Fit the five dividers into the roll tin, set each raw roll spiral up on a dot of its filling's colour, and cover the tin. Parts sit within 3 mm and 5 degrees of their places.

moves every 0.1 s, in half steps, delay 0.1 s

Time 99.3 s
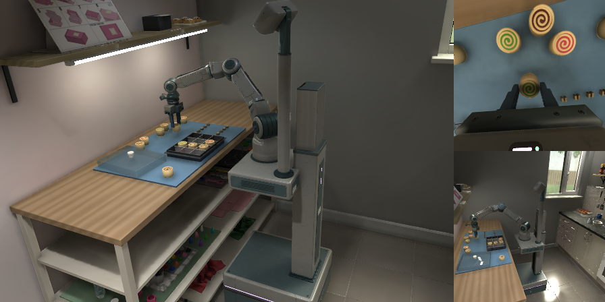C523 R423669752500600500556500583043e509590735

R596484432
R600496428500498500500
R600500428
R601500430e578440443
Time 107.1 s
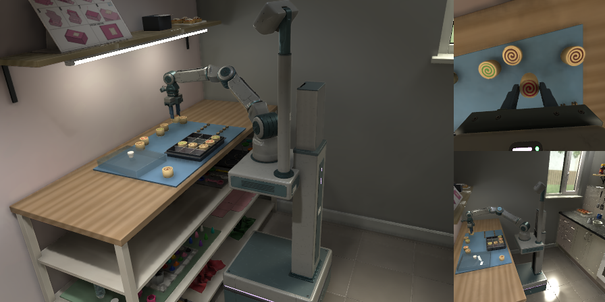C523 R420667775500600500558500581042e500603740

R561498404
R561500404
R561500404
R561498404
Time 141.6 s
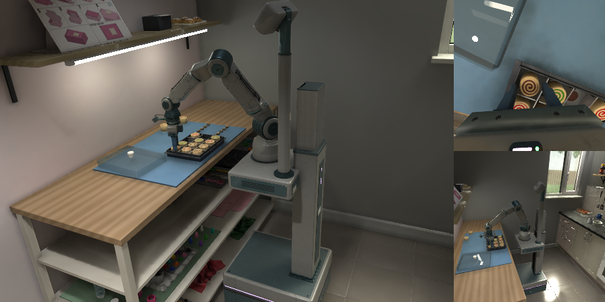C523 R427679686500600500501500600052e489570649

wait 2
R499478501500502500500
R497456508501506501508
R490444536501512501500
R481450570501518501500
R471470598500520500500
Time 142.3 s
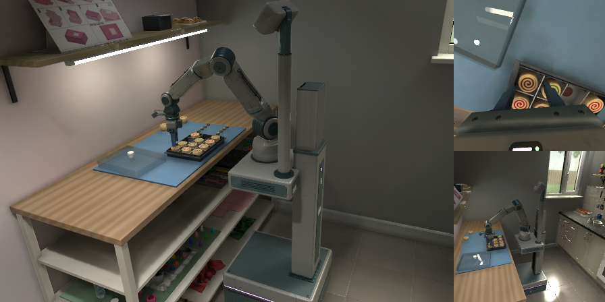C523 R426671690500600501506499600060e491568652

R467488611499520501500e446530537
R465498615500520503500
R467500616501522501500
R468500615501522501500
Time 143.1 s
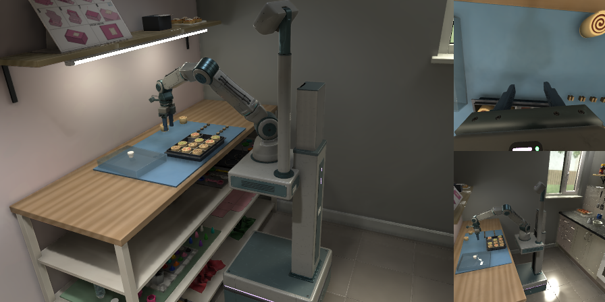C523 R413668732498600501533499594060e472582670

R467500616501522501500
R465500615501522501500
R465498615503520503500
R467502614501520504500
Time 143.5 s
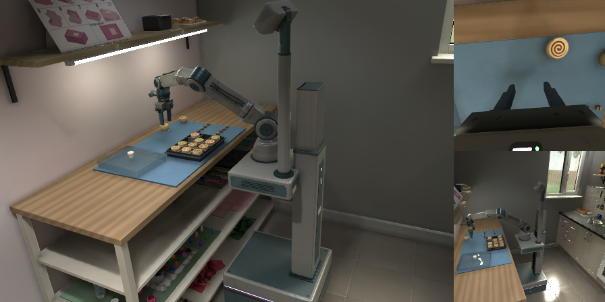C523 R406668758498600502548499587060e463599692

R467506605501520504500
R478516576500516503500
R487524545501510501500
R492518515
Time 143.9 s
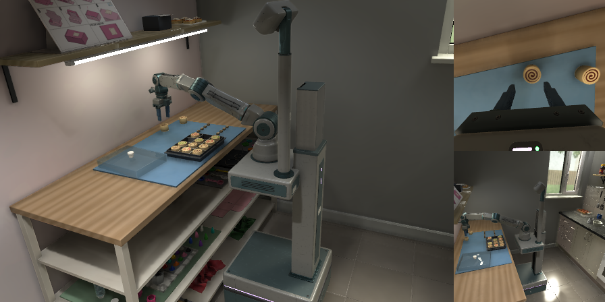C523 R401671777497600503559500581060e463615711

hold
R499500501
hold
hold
R499512499
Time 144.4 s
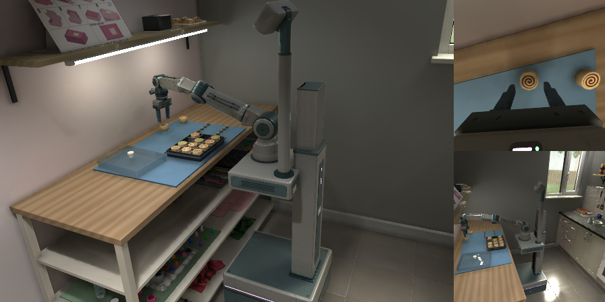C523 R400672778496600503560500580060e463616712

R499526499
R499538499
R500540500500500500497
R500528500
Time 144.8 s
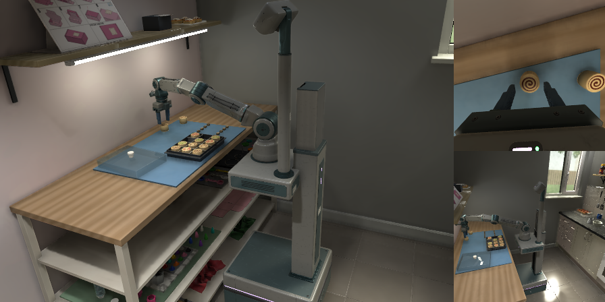C523 R400677778496600503559500580060e462617711

R500516500
R500504500500500500497
hold
R500500500500500500497
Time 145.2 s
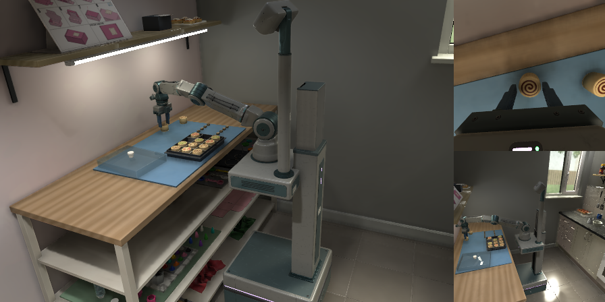C523 R400681778496600503559500580054e461618710

hold
R500500500500500500497
hold
R500500500500500500497
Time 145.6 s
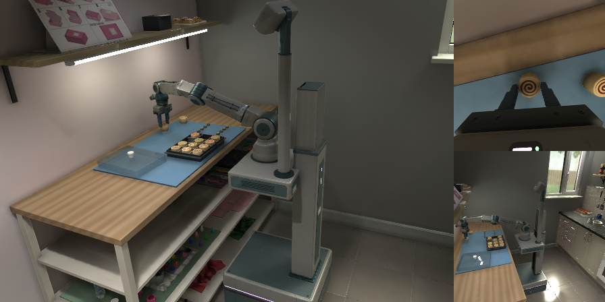C523 R400681778496600503559500580048e461618710

R500488500
R500468500500500500497
R507444490
R519424474500500500497
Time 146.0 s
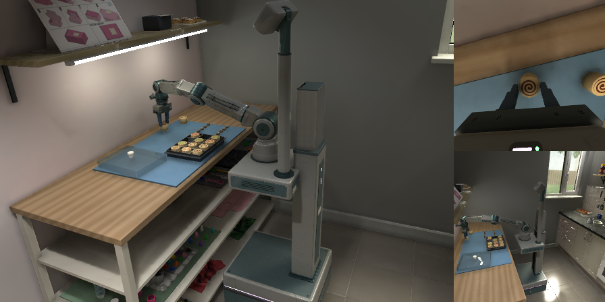C523 R400677778496600503559500580045e462616710

R533428447501498501497e505408424
R548452425500498500497e509400396
R559482408500498500500
R565494403499496499500
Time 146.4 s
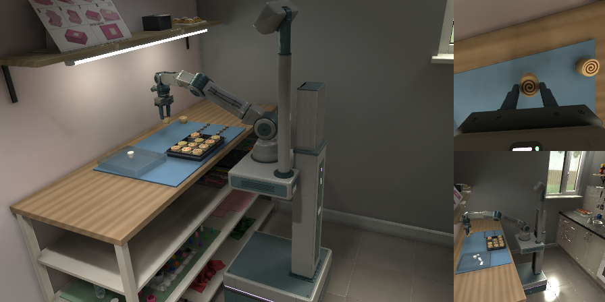C523 R406666769496600504559500581042e463602698

R567500402
R564500402
R563500403500498500500e548434417
R563500403500496500500
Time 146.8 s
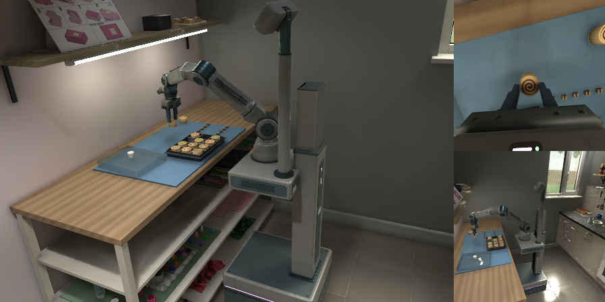C523 R420665747495600503557500582042e474581674

R563500403
R564500404499498499500
R562500406499498499500
R559502409499496499500
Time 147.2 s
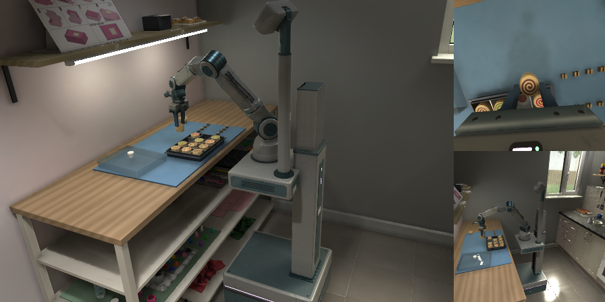C523 R431665730495600503556500583042e484572664

R548510425e556470464
R533520453
R515522478
R504514493
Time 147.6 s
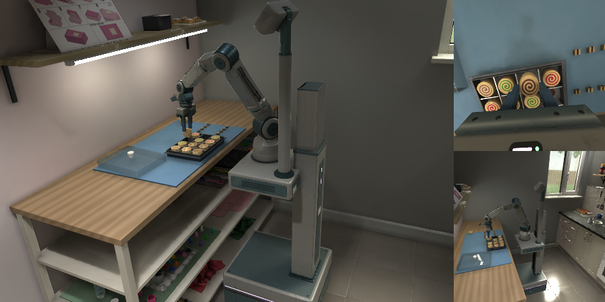C523 R441668714495600503554500584042e495565657

hold
R500500500
hold
R500500500
R500510500
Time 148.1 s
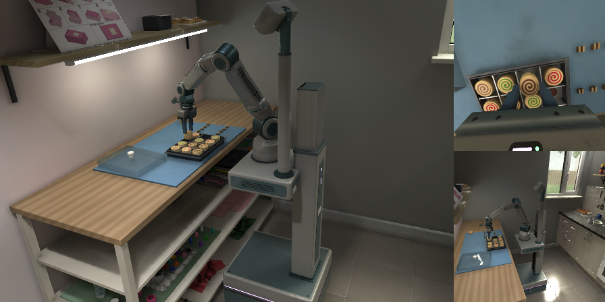C523 R441669714495600502554500584042e495565657

R500522500
R500538500
R500544500
R500538500
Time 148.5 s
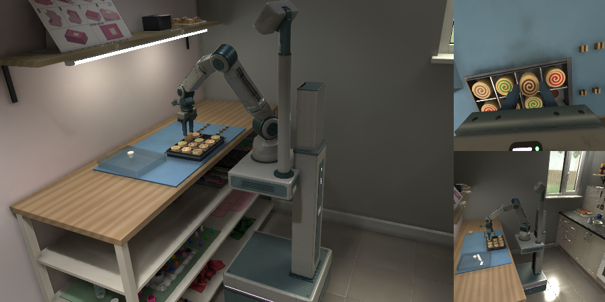C523 R441673714495600502554500584042e493566657

R500526500
R500514500
R500506500501500499510
R500504500
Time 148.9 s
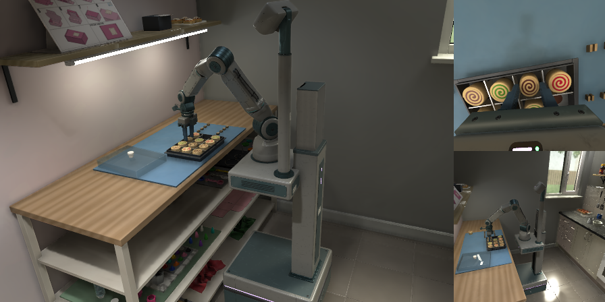C523 R441679714496600503554500584042e489568657

hold
hold
hold
hold
R499498499499500501497
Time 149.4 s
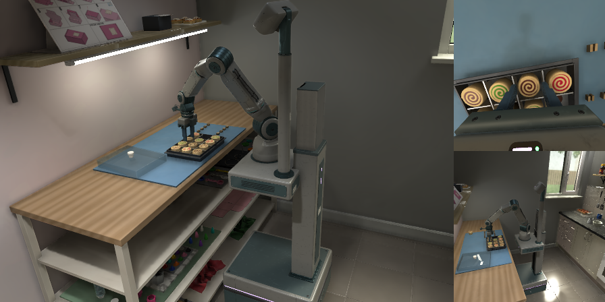C523 R441679714496600503554499584052e489569657

hold
R499500499500500500497
R500500500
R500500500500500500497
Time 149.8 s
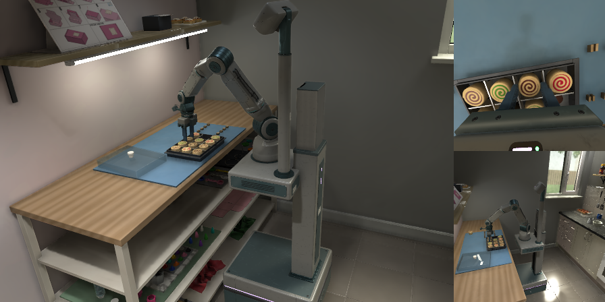C523 R441679714496600503554500584047e489568657

hold
R500500500501500501497
R500500500500500500497
hold
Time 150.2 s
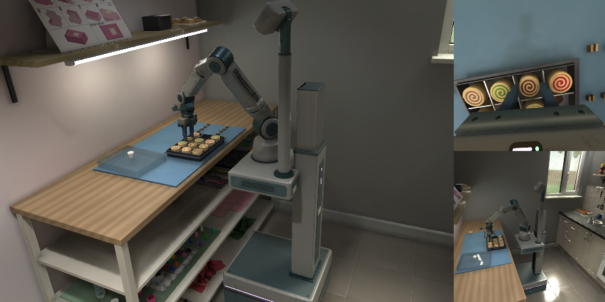C523 R441679714495600503554500584044e489568657

R500500500500500500500
hold
hold
R503500500
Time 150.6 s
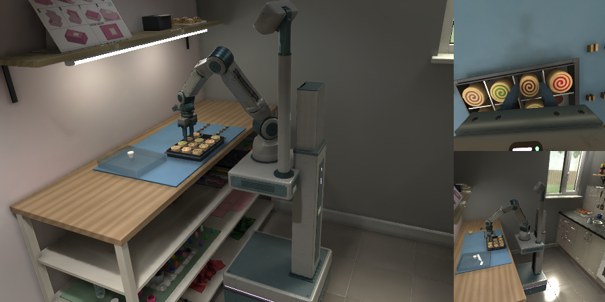C523 R441679714496600503554500584042e489568657

hold
R506500500
hold
hold
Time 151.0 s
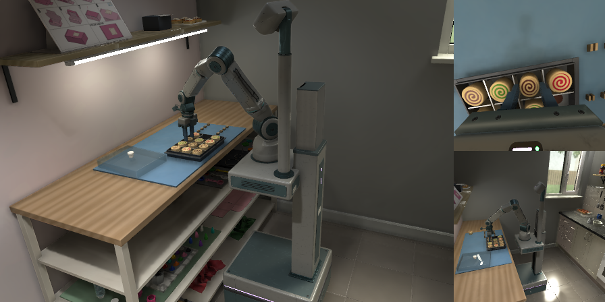C523 R442679714495600503554500584043e490568657

hold
R500500500500500500510
hold
hold
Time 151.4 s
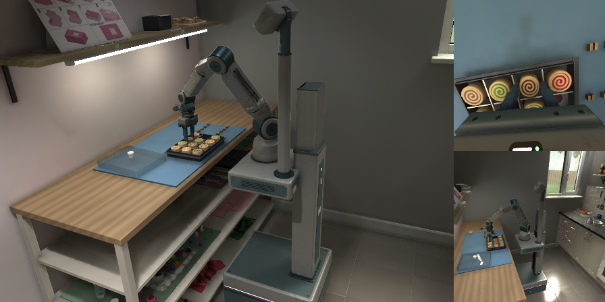C523 R442679714496600503554500584052e490568657

hold
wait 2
R500478500
R498456507500502500507
R493444537501506501500
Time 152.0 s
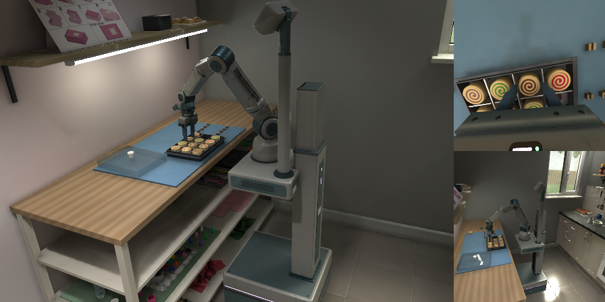C523 R442675714495600503554500584052e492567657

R488448569501510501500
R483468598501510501500
R481486611500510500500
R479500618500510500500e437542559
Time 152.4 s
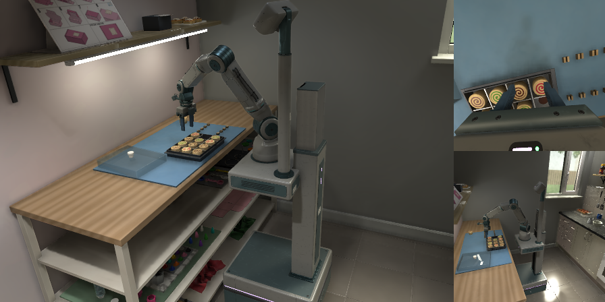C523 R439668728495600504559500581059e490567661

R479502618501510501500e440546562
R481500617503510503500
R481498617503512503500
R476500618501512501500
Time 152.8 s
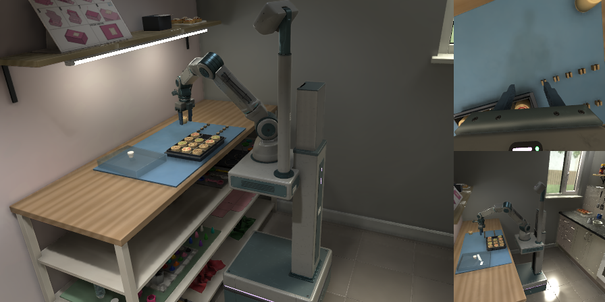C523 R435668754494600505566500575059e476579678

R479500618501510501500
R478500617501510501500
R481498617503510503500
R478500617503510503500e483574596
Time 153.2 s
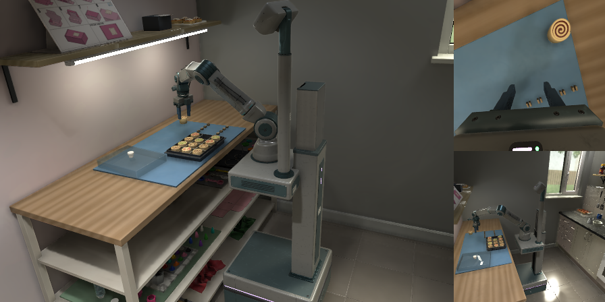C523 R430668778495600506571500570059e471591696

R479500618503510503500
R479502615503510503500
R480504607503510503500
R485516577501508501500
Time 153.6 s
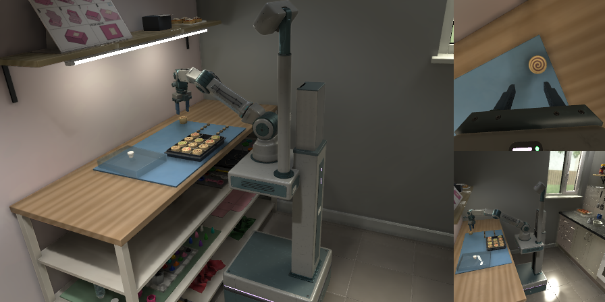C523 R427668798494600507575500566059e470603712

R490526545501506501500
R494518517
hold
hold
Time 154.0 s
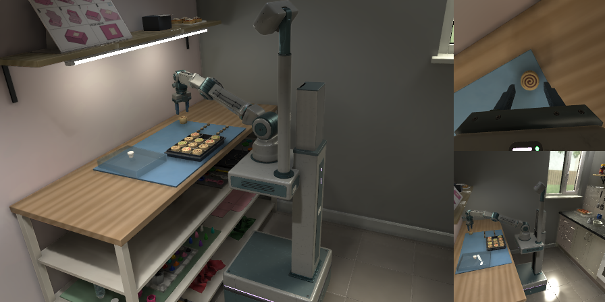C523 R426672807494599508578500563059e473616726

R500500500
hold
R501508501
R501520501
R501534501
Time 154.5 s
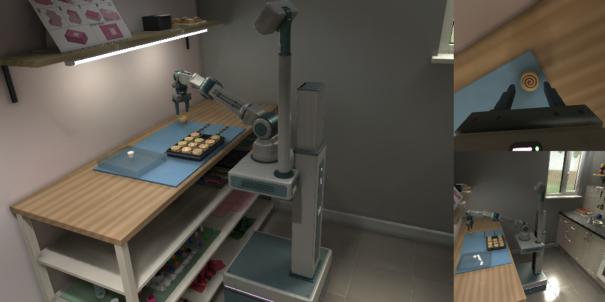C523 R426673807494599508578500563059e473616725

R500540500
R500534500499500501497
R500520500
R501508501500500500497
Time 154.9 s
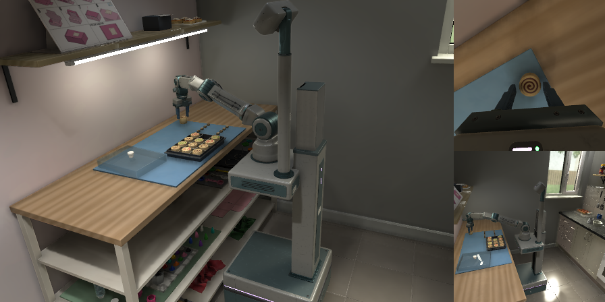C523 R426680807493599508578500563056e472617725

hold
R500500500500500500497
hold
R500500500501500501497
